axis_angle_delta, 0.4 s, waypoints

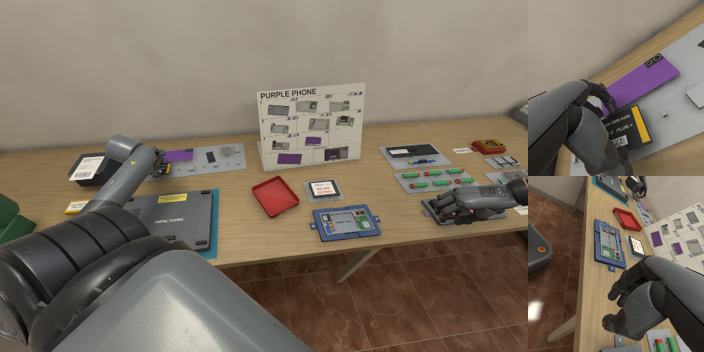R 650 -221 100, 0 -1 -100, -24 97 -1, 21, tips 17 28 124, 25 66 125, 6 66 125, -14 66 121. L 306 701 29, 1 0 -100, -60 -80 -1, 31, tips 17 -14 111, 27 -78 112, 6 -45 66, -13 -42 59. Base. Head 36 49. Camera 113 46 606, 53 38 -76, 59 -81 0

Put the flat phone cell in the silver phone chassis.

right position: 0.0 0.0 0.0; thumb: 0.0 0.1 0.0; index: 0.0 0.0 0.0; ring: 0.0 0.0 0.0
left position: 2.1 -6.4 3.0; gripper: 1.6; thumb: 0.1 -0.4 -0.1; index: 0.0 0.3 -0.1; middle: 0.0 0.0 -0.2; ring: 0.0 0.0 -0.2
base: 0.0 0.0 0.0
head: -0.1 0.0
